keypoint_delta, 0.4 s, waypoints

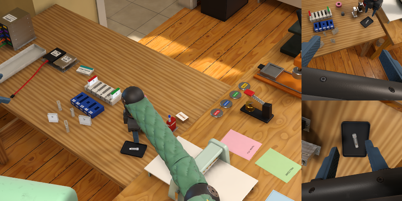R -131 1501 1414, 1 100 0, -8 0 -100, 49. L -575 1135 1315, 67 64 39, 38 15 -91, 110. Camera 1571, -3 68 73, 100 5 0

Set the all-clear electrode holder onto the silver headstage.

R496507500499500488500499508 L500500500500500500500499500
